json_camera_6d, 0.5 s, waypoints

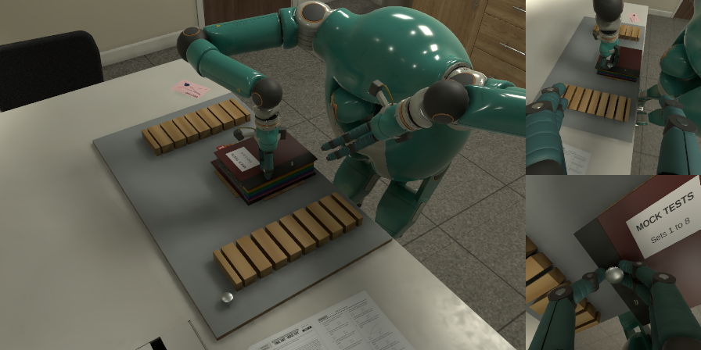R 12 -15 1289, 1 74 67, -8 -67 74, 17, tips 0 -18 146, 12 16 147, -12 16 147. L 189 -81 1012, -49 17 86, 73 -46 51, 126, tips 0 75 145, 12 -74 147, -12 -74 147. Base. Camera 947, 0 -74 -67
{"right": {"position": [0.012, -0.015, 1.289], "rotation": [-0.997, 0.060, -0.051, -0.078, -0.671, 0.738], "gripper": 0.017, "thumb": [0.000, -0.018, 0.146], "index": [0.012, 0.016, 0.147], "middle": [-0.012, 0.016, 0.147]}, "left": {"position": [0.189, -0.081, 1.012], "rotation": [-0.480, -0.872, -0.097, 0.729, -0.458, 0.509], "gripper": 0.126, "thumb": [0.000, 0.075, 0.145], "index": [0.012, -0.074, 0.147], "middle": [-0.012, -0.074, 0.147]}, "base": [0.000, 0.000, 0.000]}

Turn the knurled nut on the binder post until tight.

{"right": {"position": [0.012, -0.016, 1.288], "rotation": [-0.985, -0.108, 0.136, 0.173, -0.665, 0.727], "gripper": 0.001, "thumb": [0.000, 0.000, 0.137], "index": [0.012, 0.002, 0.141], "middle": [-0.012, 0.005, 0.142]}, "left": {"position": [0.189, -0.081, 1.012], "rotation": [-0.480, -0.872, -0.097, 0.729, -0.458, 0.509], "gripper": 0.126, "thumb": [0.000, 0.075, 0.145], "index": [0.012, -0.074, 0.147], "middle": [-0.012, -0.074, 0.147]}, "base": [0.000, 0.000, 0.000]}
